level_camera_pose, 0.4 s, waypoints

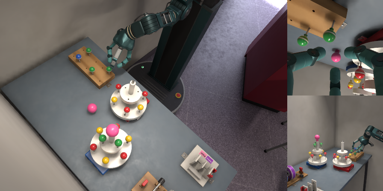R -13 783 575, -33 83 -45, 71 -10 -70, 36, tips 0 -26 152, 22 13 153, -23 13 152. Camera 913, 14 87 47, 99 -15 0
R497696394467583455571490430036t500500500i500500500m500500500

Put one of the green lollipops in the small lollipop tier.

R493704397467583455565485426036t500501500i500501500
